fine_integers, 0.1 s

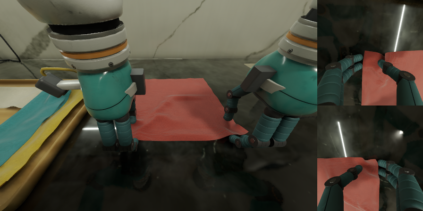R 328 -162 872, 11 0 -99, -99 -1 -11, 34, tips 0 -27 145, 12 25 146, -12 25 147. L 323 60 869, 11 0 -99, 99 2 11, 35, tips 0 26 146, 12 -25 146, -12 -25 146. Base. Head 0 42. Camera 192 0 1053, 74 0 -67, 0 -100 0
32833,-16166,87180,-21787,21486,-1255,3448,0,-2653,14543,1152,2514,14646,-1151,2496,14684,32273,5953,86942,21489,21830,1161,3464,0,2643,14581,1151,-2523,14629,-1152,-2539,14635,0,0,0,-5,7342

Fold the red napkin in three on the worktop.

32257,-16213,87115,-21947,21642,-1020,3442,0,-2692,14538,1152,2528,14653,-1151,2508,14677,31481,6008,86939,21622,21982,861,3535,0,2666,14587,1152,-2593,14712,-1151,-2575,14610,-2,21,0,-1,7338
